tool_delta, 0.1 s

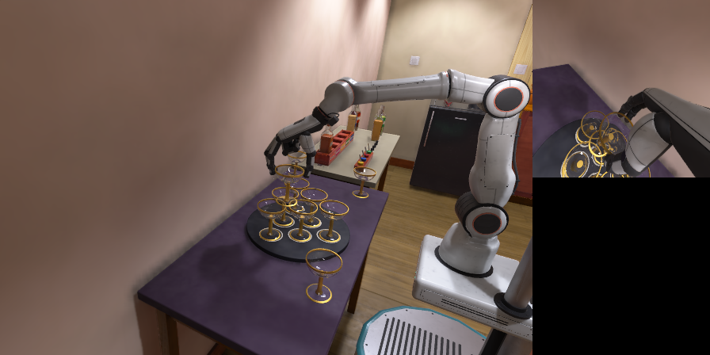R 101 421 985, 0 100 0, -98 0 22, 89, tips 22 13 177, 34 124 178, 8 122 177, -15 61 80, -31 59 72. Base. Camera 674, 2 42 91, 100 -5 0

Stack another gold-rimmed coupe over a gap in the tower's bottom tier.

R500500501500500500503t500498500i500502500m500502500r500500500l501500500 B500500500
